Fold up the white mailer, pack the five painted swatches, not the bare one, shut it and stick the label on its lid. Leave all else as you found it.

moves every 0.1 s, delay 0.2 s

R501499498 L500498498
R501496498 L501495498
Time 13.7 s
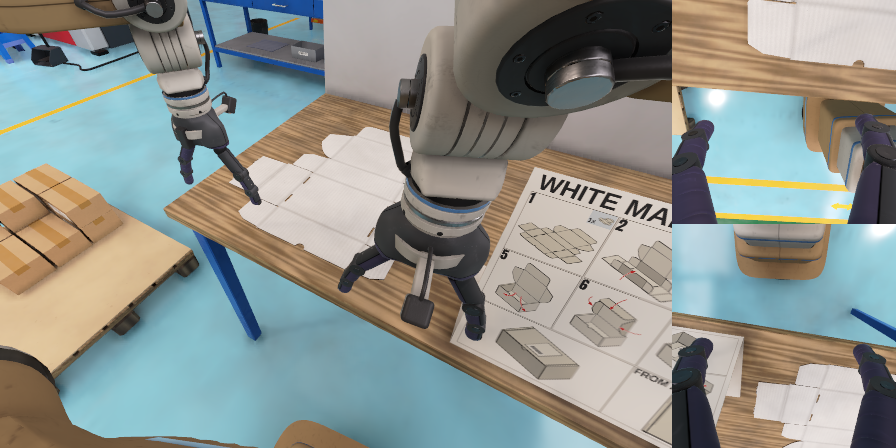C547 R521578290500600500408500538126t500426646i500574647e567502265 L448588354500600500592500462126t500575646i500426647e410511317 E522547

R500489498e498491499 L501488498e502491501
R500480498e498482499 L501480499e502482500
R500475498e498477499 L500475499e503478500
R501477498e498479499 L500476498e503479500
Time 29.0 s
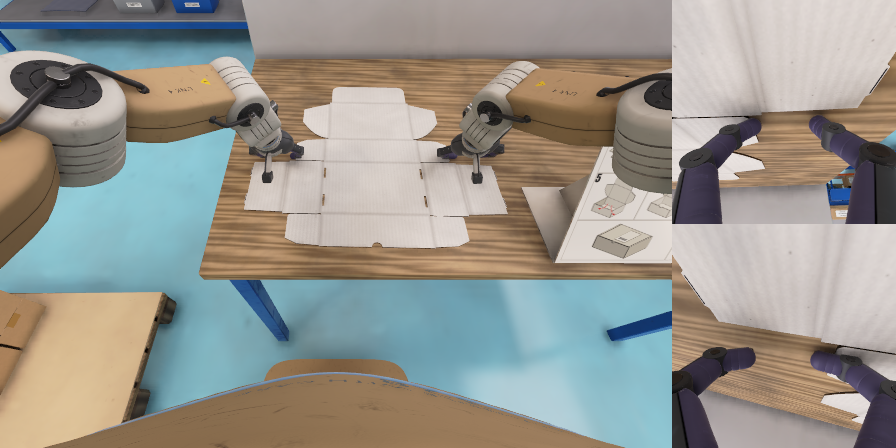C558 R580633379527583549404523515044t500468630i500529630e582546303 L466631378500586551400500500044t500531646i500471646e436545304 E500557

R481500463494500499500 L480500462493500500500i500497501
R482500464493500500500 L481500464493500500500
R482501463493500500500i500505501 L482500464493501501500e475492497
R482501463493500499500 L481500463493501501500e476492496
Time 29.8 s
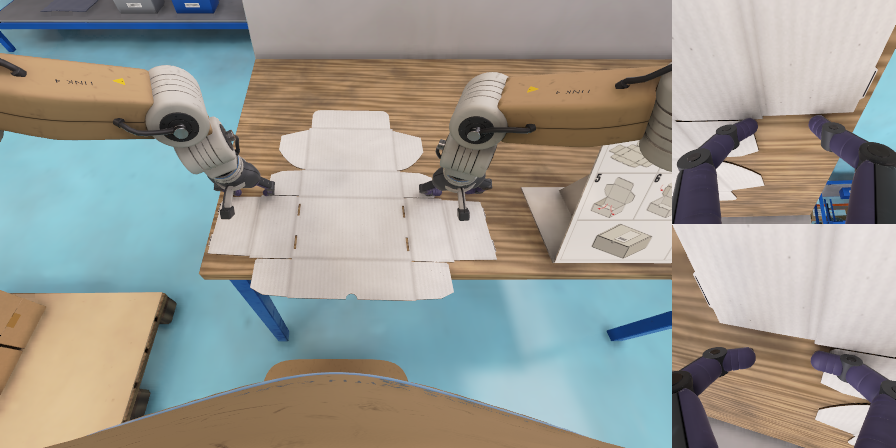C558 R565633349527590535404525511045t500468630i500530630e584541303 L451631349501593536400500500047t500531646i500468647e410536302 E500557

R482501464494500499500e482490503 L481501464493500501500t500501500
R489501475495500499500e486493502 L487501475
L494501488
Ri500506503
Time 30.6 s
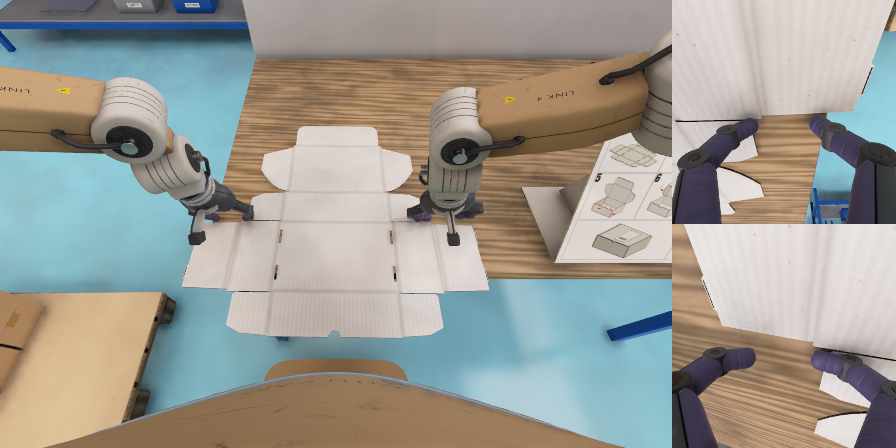C558 R558633336526593527403524508046t500468630i500531630e579537304 L445631335501596528400501500047t500532646i500468647e402535299 E500557

R502488502500496516500 L499483502498501501500
R502485503500496517500i500498499 L498482502498501501500
R502489501500497512500i500495497 L499487501
R501495500500498505500
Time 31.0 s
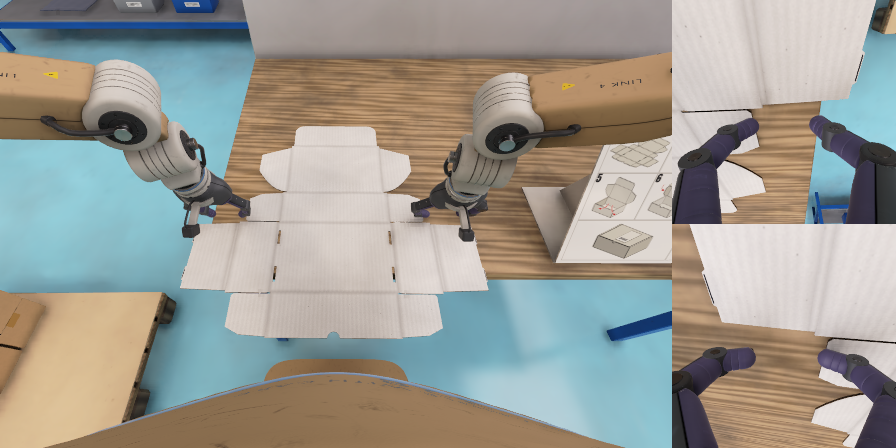C558 R558629337505596528400505503051t500468630i500536633e596534300 L444625336500597525400500501046t500532646i500469647e401531299 E500557

Ri500497499 L500498499
hold
Ri500499500
R500498498
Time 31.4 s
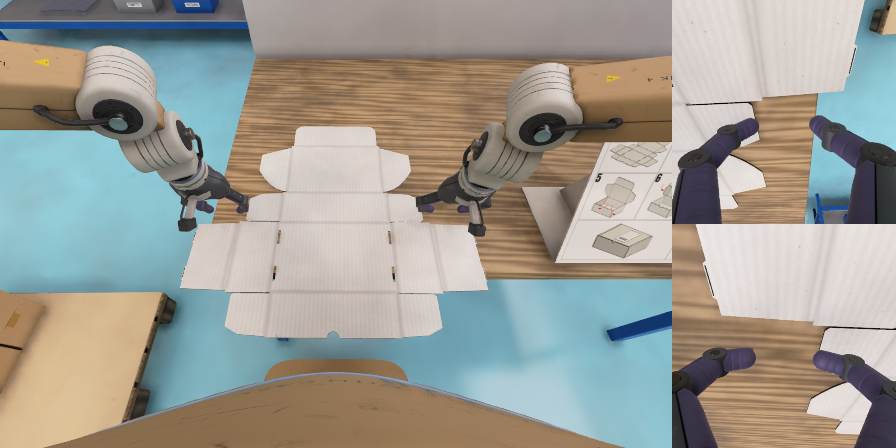C558 R558628337501596528400500501047t500468630i500531631e599534299 L444624336500597524400500502046t500532646i500469647e402530299 E500557

hold
L501499500
hold
hold
hold
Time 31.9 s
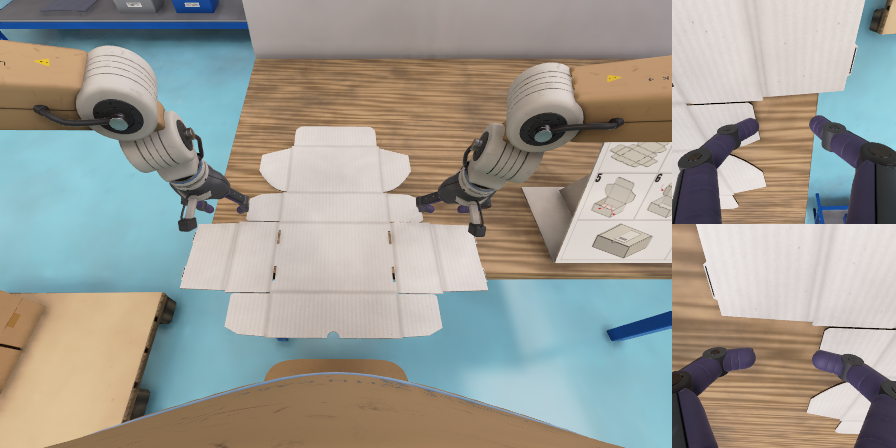C558 R558628337501596528400500501047t500468630i500531631e599534299 L444624337500597524400500502046t500532646i500469647e402530299 E500557

B497501500
B487502498
B474503496
B468504496
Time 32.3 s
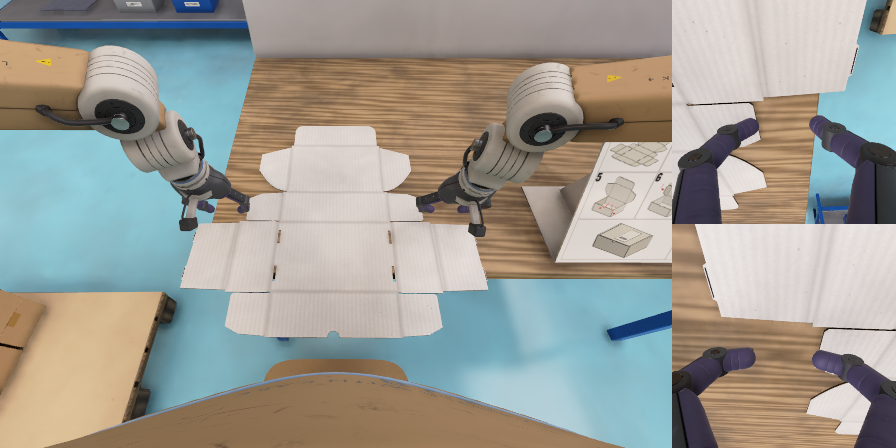C558 R558629336501596527400500501047t500468630i500531631e599533298 L444625336500597524400500502046t500532646i500469647e402530298 E500557

L500497496 B472504497
hold
hold
hold
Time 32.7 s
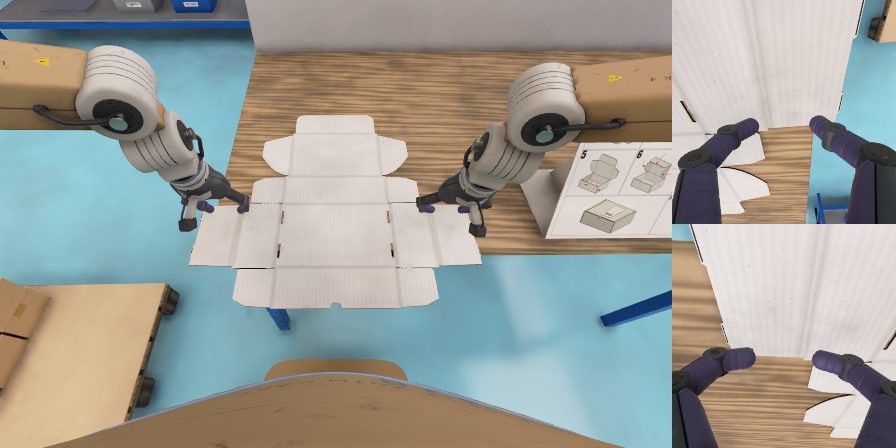C557 R558628339501596528400500501047t500468630i500531631e599534301 L444624338500597525400500502046t500532646i500469647e402531301 E500557

hold
hold
hold
hold
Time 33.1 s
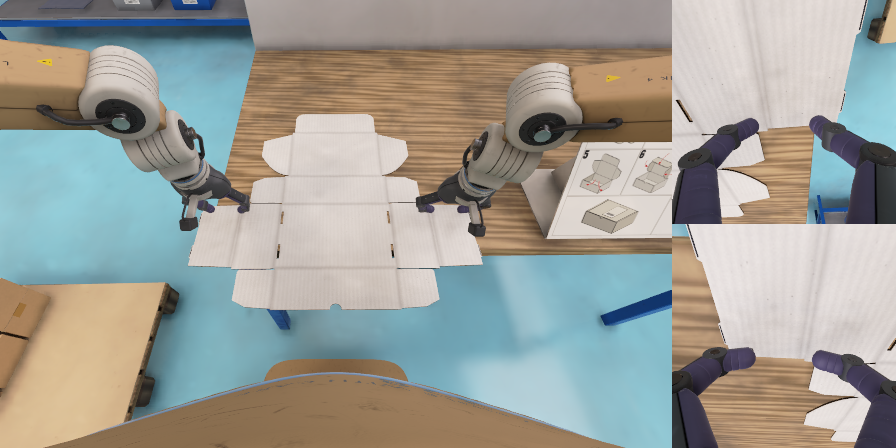C558 R558628337501596528400500501047t500468630i500531631e599533298 L444624336500597524400500502046t500532646i500469647e402530299 E500557

hold
hold
hold
R497496505501498506500 L511497495498507501500t500506500i500494500
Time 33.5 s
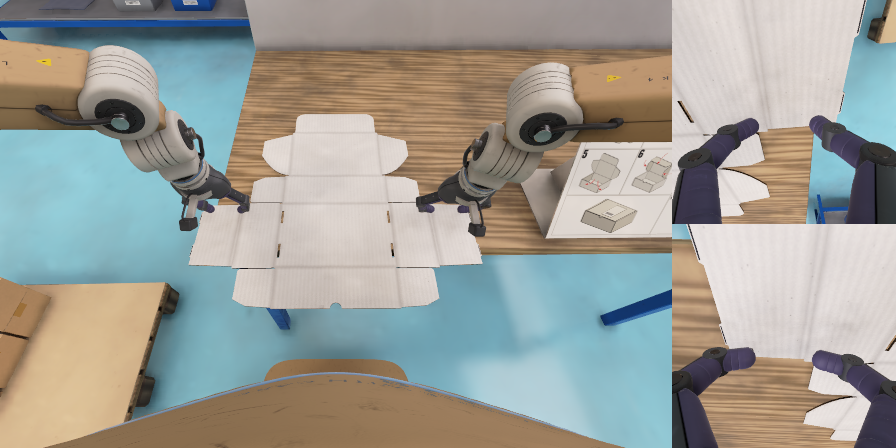C558 R558628337501596528400500501047t500468630i500531631e599534298 L444624336500597524400500502046t500532646i500469647e402530299 E500557

R494495511501496512500 L522497492495514502500t500518500i500482500
R494495514502495515500 L528496491494516502500t500526500i500471500
R493494515502495515500 L528496491494516502500t500524500i500474499
R492493515502495515500 L528497491494517502500t500515500i500484499
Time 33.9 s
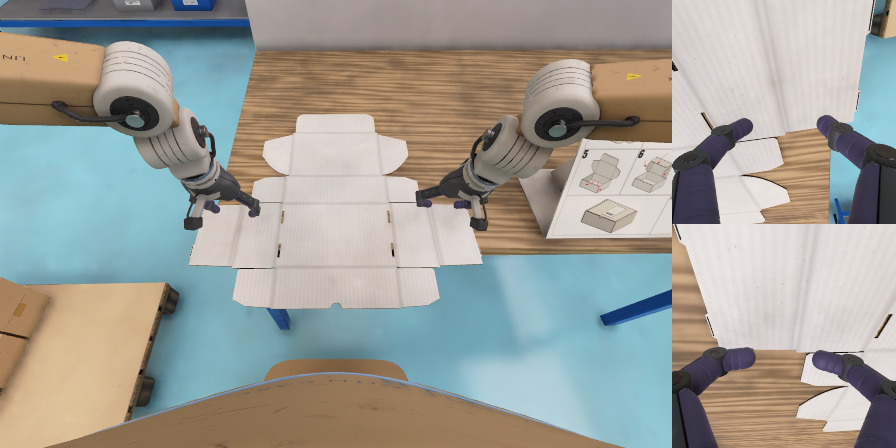C558 R555627341486595529401487497046t500468630i500531631e605535296 L451624334501598519402498517078t500548646i500453648e408530301 E500557

R492493514502495515500 L526497491494517502500t500507500
R493494513502495515500 L526497491494516502500
R492494514502495515500 L526496491495516502500i500499500
R492494514502495514500 L526497491495516501500
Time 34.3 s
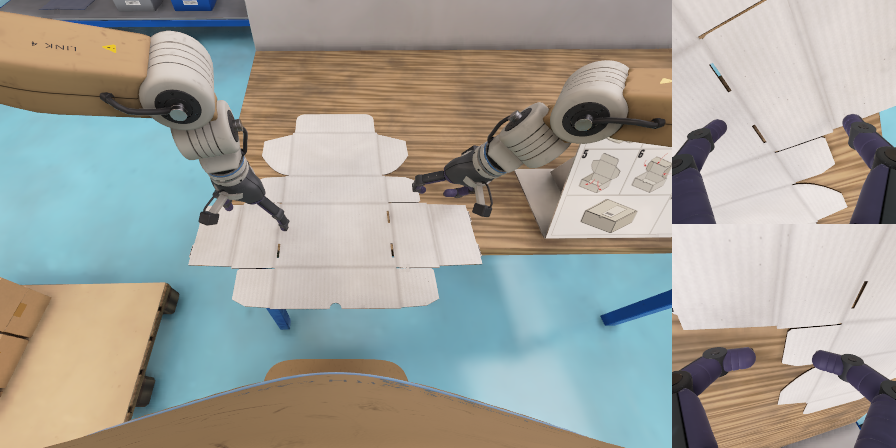C558 R551625348464589529407465489046t500468630i500531631e611539292 L463623330502600509409498542109t500563646i500438647e419529304 E500557

R492495513502495514500 L526498491494516501500
R493497510502496511500 L524500493496517501500
R494501506502497507500 L523503495498517501500e530501499
R494504502501499504500 L521507497499518501500e529501499
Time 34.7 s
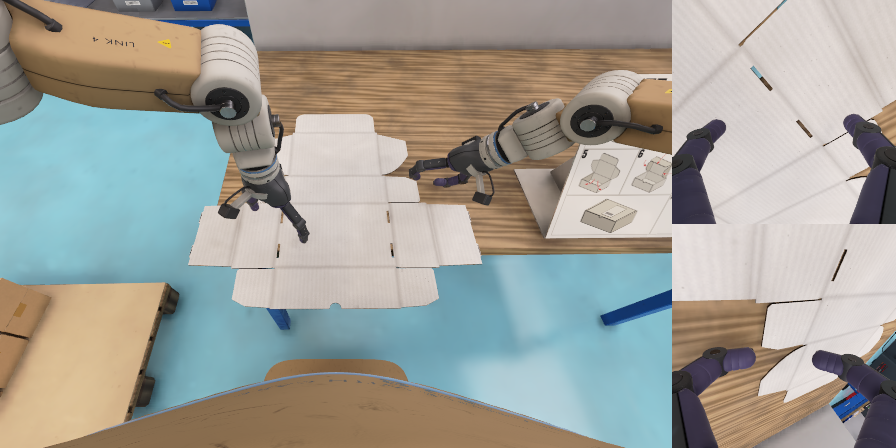C558 R547623354445579528416449482046t500468630i500531631e612543291 L475623327501600501423500563110t500564646i500437647e431528304 E500557

R494506499 L518509499500517500500
R493507499 L518509499500517499500
R494507499 L517510498500516500500
R496506499 L511512498500510500500
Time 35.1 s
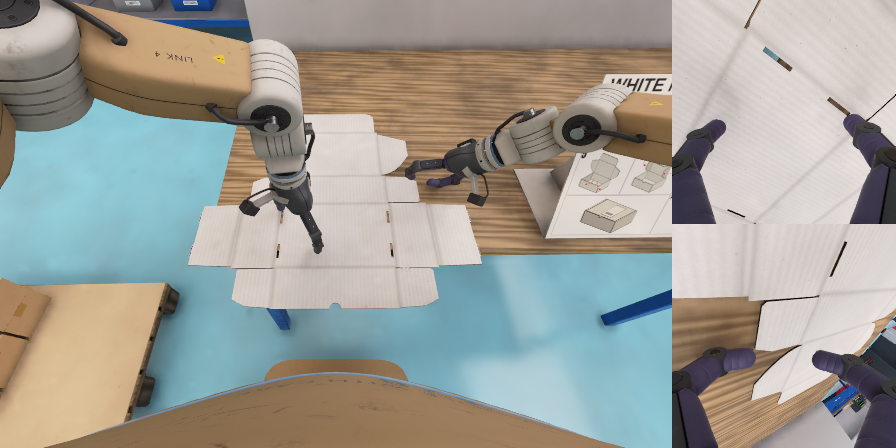C558 R545626355442577527418446480046t500468630i500531631e610546291 L483627327500600500442500581110t500564646i500437647e442530304 E500557

R498505498 L503513498502503500500
L499507498507500500500
R498499499 L498502496512500500500
L498501495515500500500
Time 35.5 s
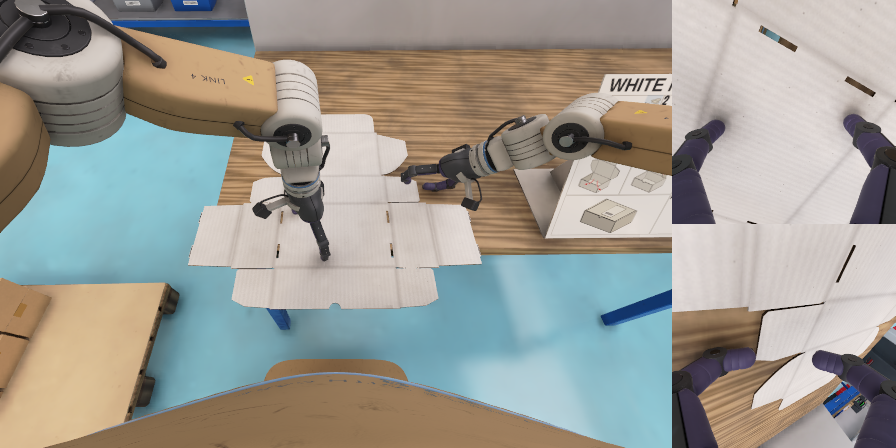C558 R544629355442577528418446480046t500468630i500531631e609548292 L487630327500600503450497586110t500563646i500436646e445532303 E500557

L499501495515500500500
L499502496510500501500
hold
Li500501502
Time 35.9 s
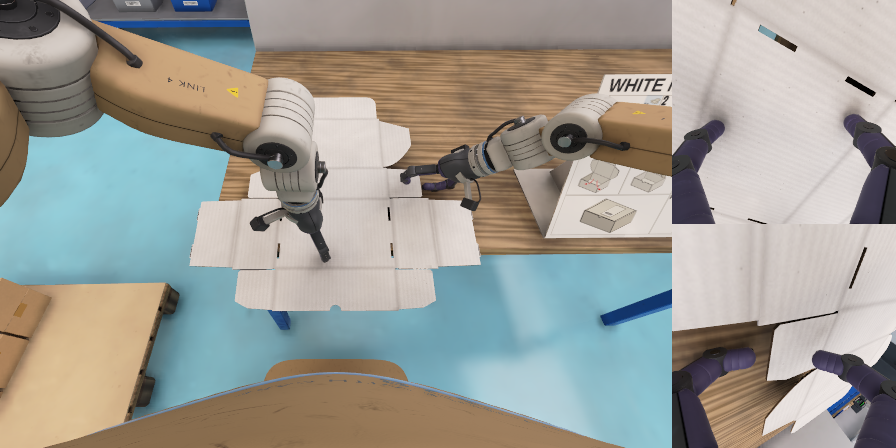C557 R544629355442577528418446480046t500468630i500531631e609548292 L487629326501598520450484585111t500564646i500437646e442530304 E500557

Lt500499500
hold
hold
hold
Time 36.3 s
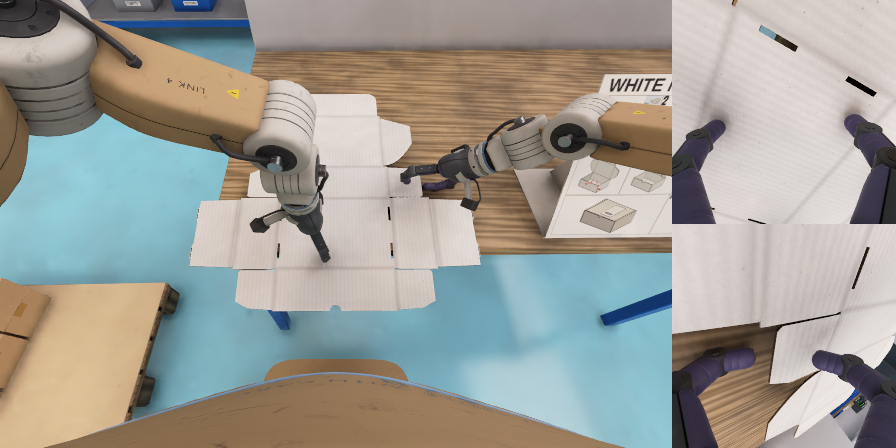C557 R544629355442577528418446480046t500468630i500531631e609548292 L487629326501598520450484585111t500564646i500437647e442530304 E500557

R500498500 Lt500498500
hold
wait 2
R491499499
R482499499 Lt500498501
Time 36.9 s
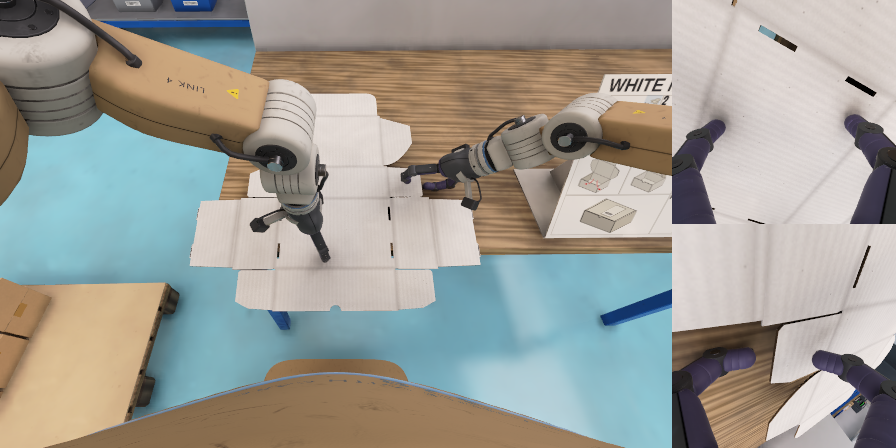C557 R544629356442577528418446480046t500468630i500531631e609548292 L487629326501598520450484585111t500564645i500437647e442530304 E500557

R478498498
R479498498 L498505500
R488497499e492498505 L498507501497500501500
R495496499e496496503 L499508502491500501500t500498501
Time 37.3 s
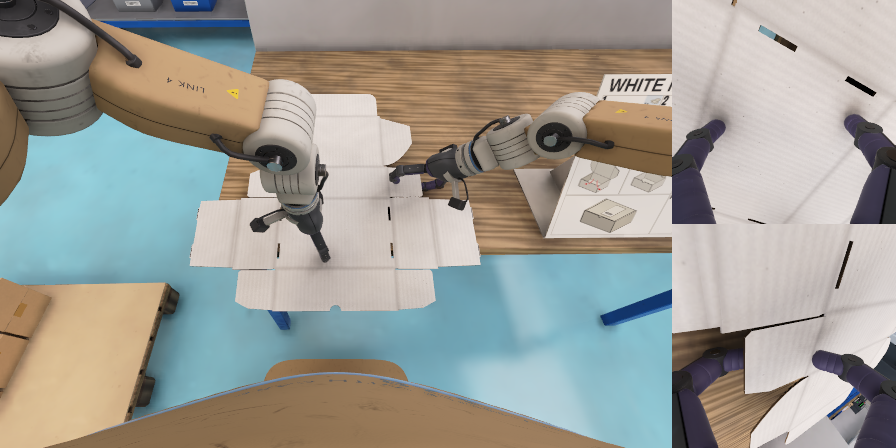C557 R536629356442577528418446480046t500468630i500531631e605549295 L487629326501598519450484585111t500564646i500436647e442530304 E500557

R499495499 L499509502488499502500
R498493499 L499509501489499501500
R491485499500501497500 L499507500493500500500
R482477499500502494500 Lt500498500
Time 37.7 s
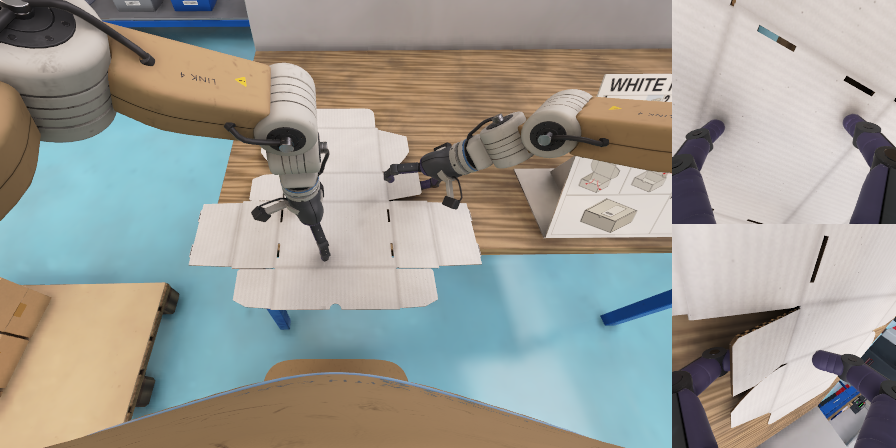C558 R535627355443577528418446481047t500468630i500531631e605547295 L487630327501600500450500587111t500563646i500436647e445532303 E500557

R473478499500502492500
R469485500501503491500t500502499 Lt500495501i500507501
R467493500500504490500 Lt500492501i500513502
R466501499500504488500 Lt500491501
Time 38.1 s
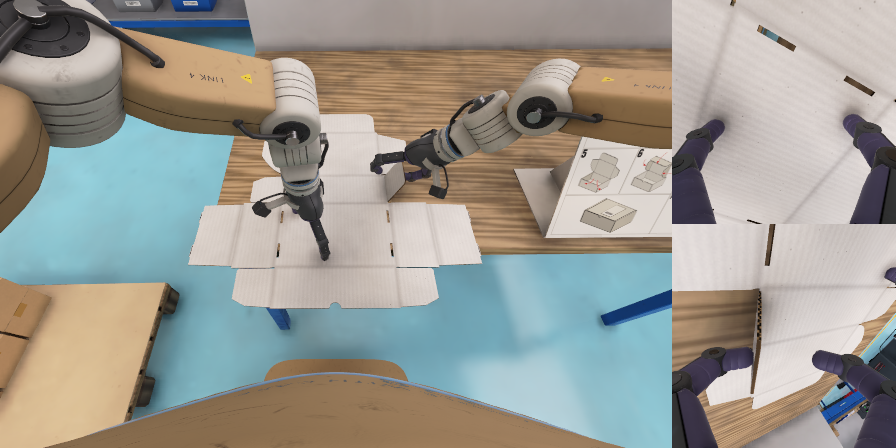C558 R525620356452582530412455483047t500467630i500531631e597541300 L487630327501600500450500587111t500563646i500436647e445533303 E500557

R468509500500504487500 Lt500492501i500512502
R471515499500504488500t500502500 Lt500494501i500510502
R477519499500504491500 Lt500496501i500508501
R484515499501502494500 Lt500497501i500506501
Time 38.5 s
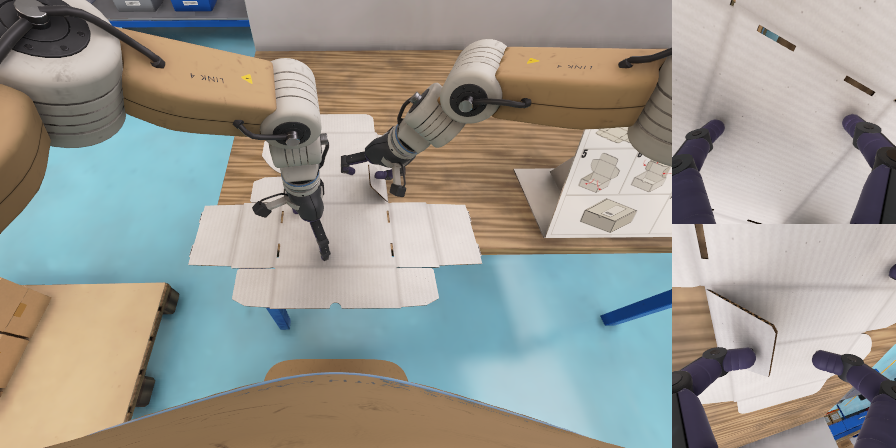C558 R513623356468589532405470489046t500469630i500531631e577540304 L487630327501600500450500587110t500562646i500436647e446533303 E500557

R494491499501500499500e493494500 Lt500498501i500505501
R504465498500499504500e514478502 Li500504501
R514454498500498505500t500499500 Lt500499500
R519455499500498505500 Li500503501
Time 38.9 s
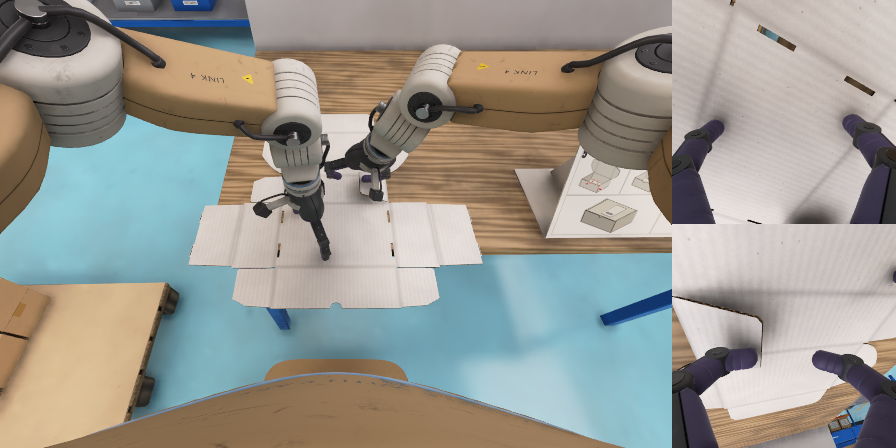C558 R510620356471590533404473490045t500470630i500531631e573537305 L487630327501600501450500587110t500563646i500436646e446533303 E500557

R514472499
Lt500500501
Li500502501
R499499499
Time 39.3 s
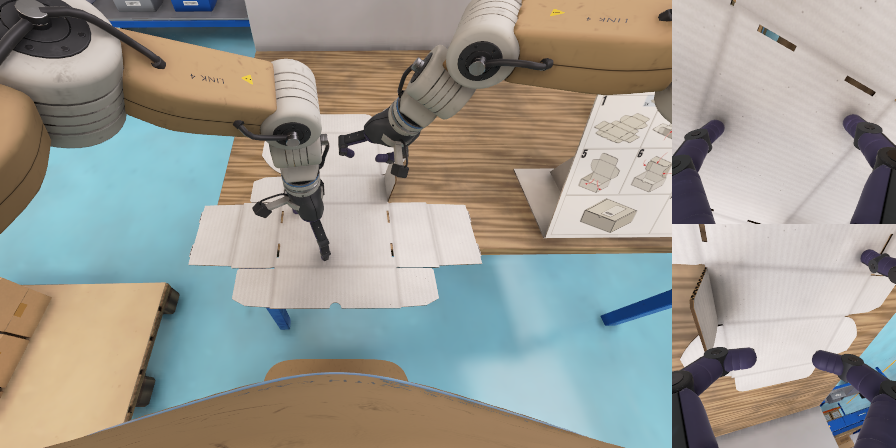C557 R515609356466588532406468488046t500469630i500531631e581531304 L487631327501600500450500587110t500563646i500436646e446533304 E500557

hold
Lt500498500i500503501
R501499492502495499500 L498502498500497500500t500491501i500513502
R503501483505489496500 L498499498500493500500t500482501i500527502
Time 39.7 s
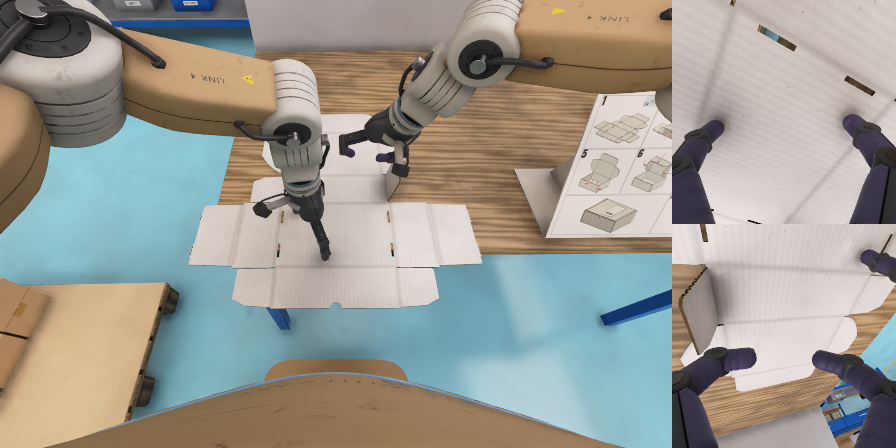C558 R515609356466588532406469487046t500469630i500531631e581531304 L487630327500600501450500586110t500563646i500436646e446533303 E500557

R504501478507485494500 L499495498500490500500t500473501i500541501
R504501476508484494500 L499493498500489500500t500475499i500538498
R504501477507484494500 L499492499500489500500t500479497i500529494
R504502476507484494500 L499490499500490500500t500479494i500523491
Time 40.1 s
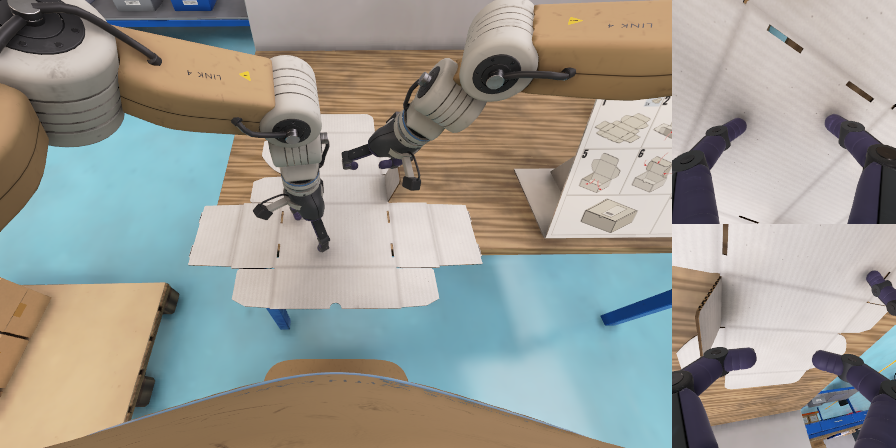C558 R516609348466588534408477467046t500469630i500531631e587530302 L487629327500600500440500580051t500538647i500470647e445533303 E500557

R503502478507485494500 L498491499500491500500t500518500i500491501
R501501486504491496500 L499495499500494500500t500513502
Re499498500 Lt500503502i500486505
R500499499500500500500 Lt500492500i500493502
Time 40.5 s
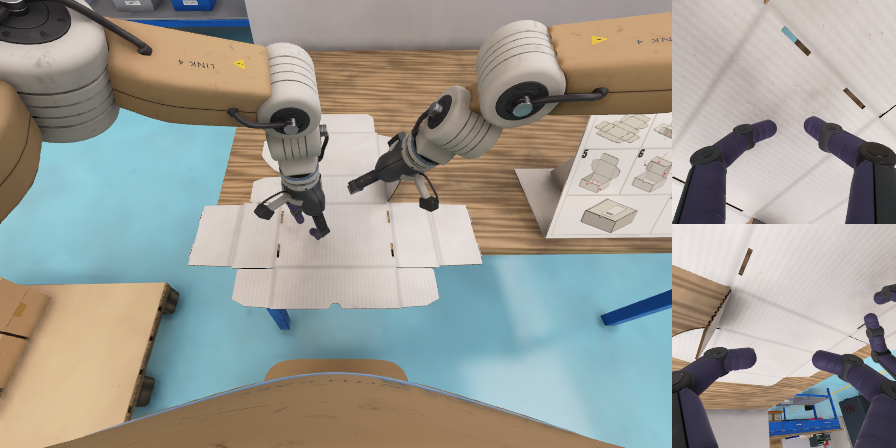C558 R518610340466587535416488447046t500469630i500531631e590529301 L487626327500600500430500572047t500540646i500476645e444532303 E500557

hold
Li500498500
R499499496501498499500 L499498499500499500500
R499500489503494498500 L498497500500497500500
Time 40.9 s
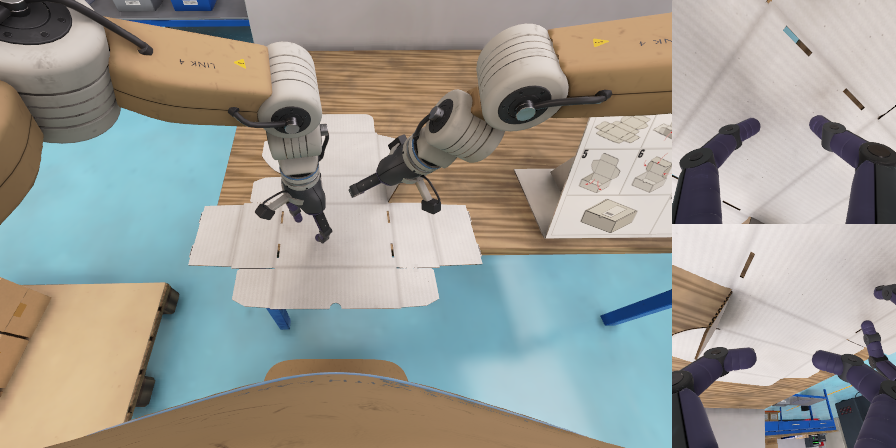C558 R518611340466587535416488447046t500469630i500531631e590528301 L487626327500600500430500571046t500532646i500470647e444532303 E500557

R498501482505490497500 L498497501500494500500
R498503477507487496500 L498498502501492500500
R497504473508485495500 L498499503501492500500
R496504472509484494500 L498499504501492500500
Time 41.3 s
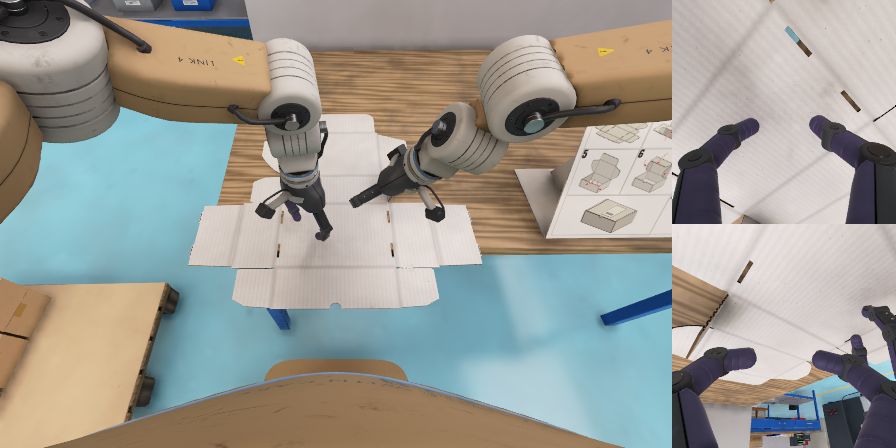C558 R517612332464586537425497434046t500469630i500531631e592528301 L486626328500600501424499564046t500532646i500469647e444532303 E500557

R496504471509484494500 L498499505501491500500
R497504471509484494500 L498499505501490500500
R497504472508484495500e495501503 L498499504501491500500
R496504472508484495500 L498498504501492499500
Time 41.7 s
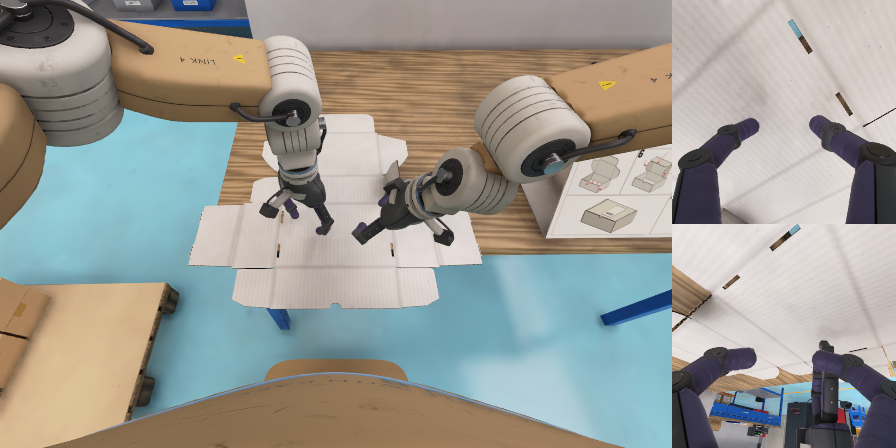C558 R516614321463584539441512420046t500469630i500531631e590529301 L486626330500600502416499555046t500532646i500469647e444533303 E500557

R496504472508484494500 L498498504501491499500
R496504473508485494500 L498499504501491500500
R497504472508485495500 L498499504501491500500
R497504471509484495500 L498499504501491500500
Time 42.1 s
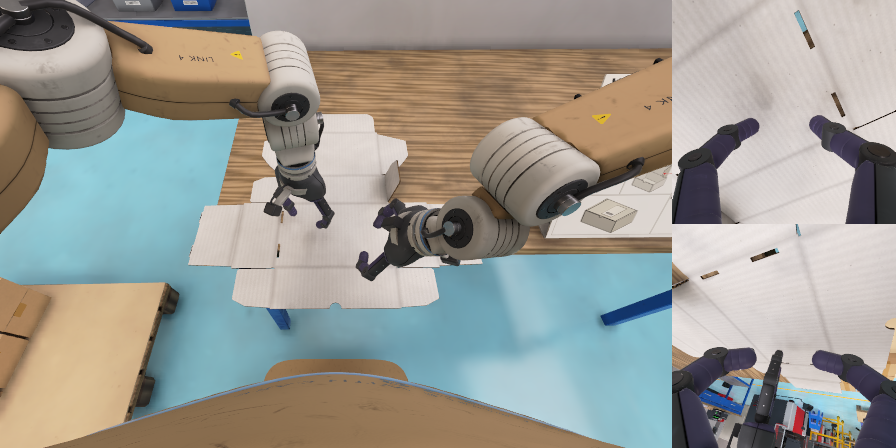C558 R515616310460582540463526411046t500469630i500531631e586530303 L485626333500600503410499543046t500532646i500469647e444534304 E500557

R497504475507487495500 L498499504500493500500
R497501487504493497500 L498499501500496500500
hold
R500499498500500500500
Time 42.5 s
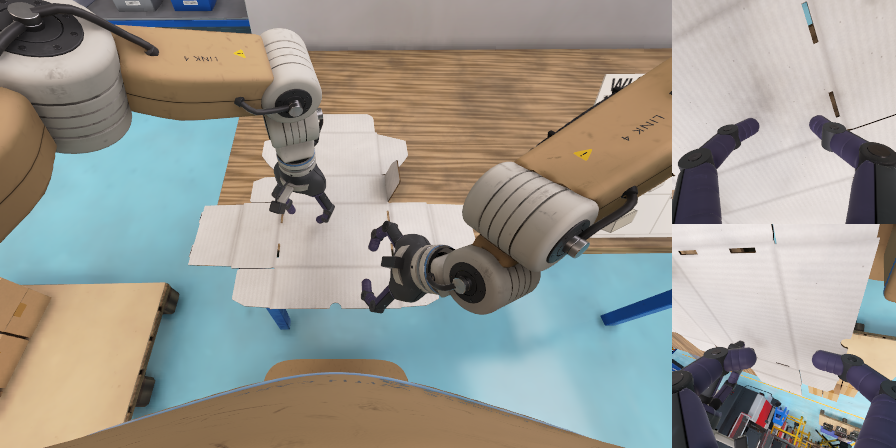C558 R514618301457581541482537409046t500469630i500531631e580532304 L485626335500600503406499534046t500532646i500469647e445535303 E500557

L500498499
hold
hold
R495510487503494497500 L499503498500494500500
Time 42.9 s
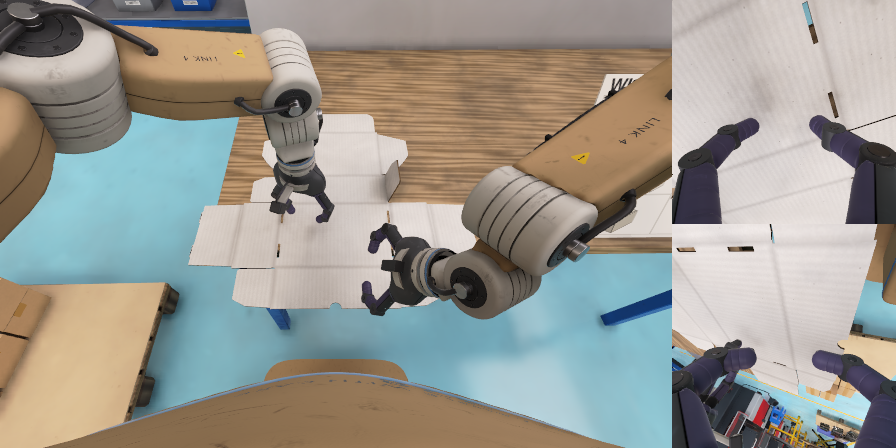C558 R514618301457581541482537409046t500469630i500531631e580532304 L485626335500600503406499534046t500532646i500469647e445534303 E500557

R492522476506489494500 L498507498500489499500
R491527475506489494500 L498509498500488499500
R493527480505491496500e486529498 L498509499501491500500
R495528487503495498500e506533496 L499510499501495500500
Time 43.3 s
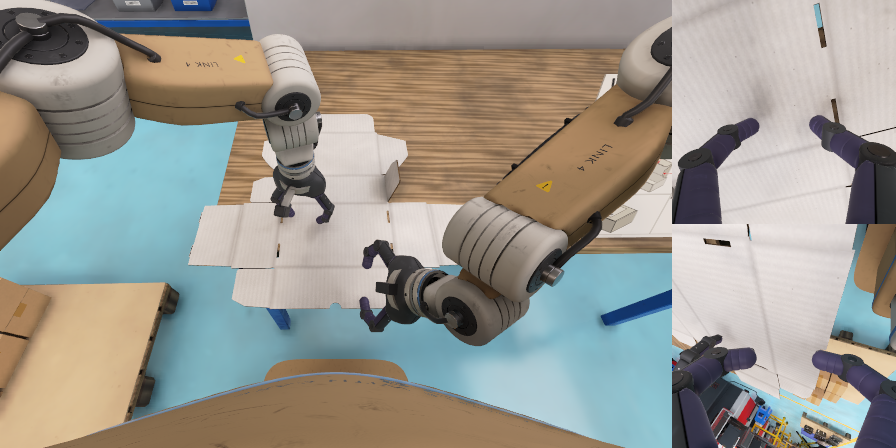C558 R512626294457581541495543410046t500469630i500531631e571540304 L484628335500600503402499522046t500532646i500469647e445537304 E500557

R497525497e523531493 L500509498
R498515512e534521493 L499508499
R499501524500500500500e532504497
R499484521e515485502 L498508499i500498502
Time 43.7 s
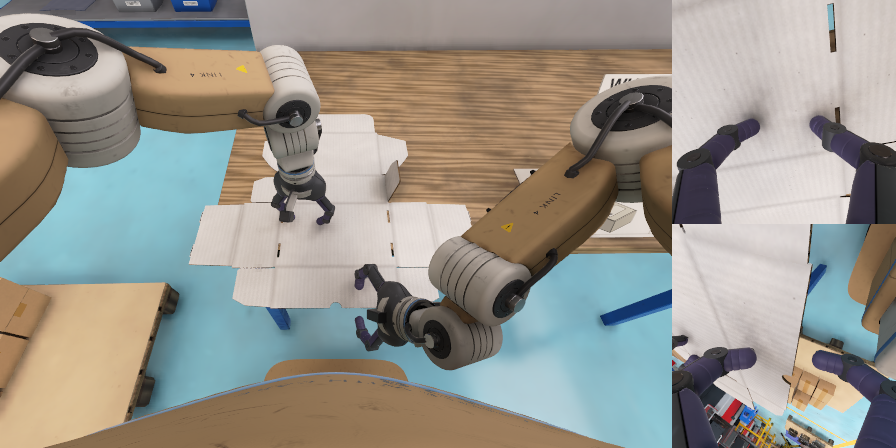C557 R510637295458581541500545411046t500469630i500531631e577553303 L484630335500600504402499517046t500532646i500470645e445539304 E500557

R499470512
R499466510
R499466515 Lt500499501
R499469522i500495498 Li500497503
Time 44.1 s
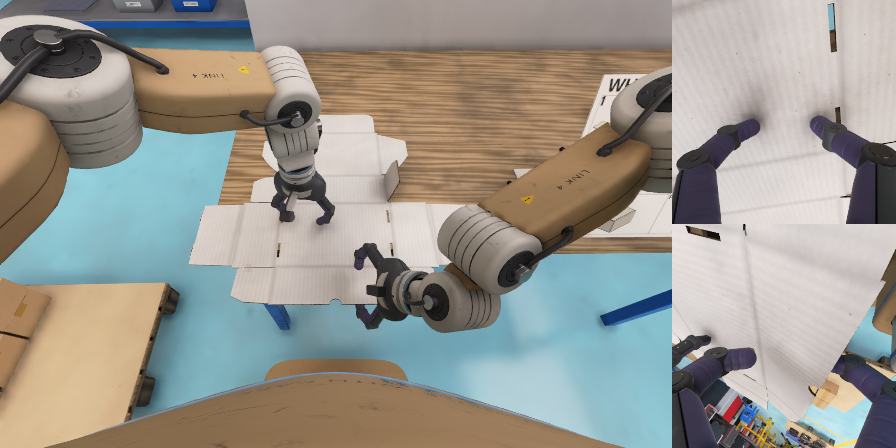C557 R510626301457581541501545411050t500469630i500536632e580544304 L485631335500600504402499517046t500532646i500470645e445539304 E500557

R499475527i500493497
R499481532i500491497 Lt500499501
R499488535i500491497e516490497
R499497537i500491498e513498497 Li500496503
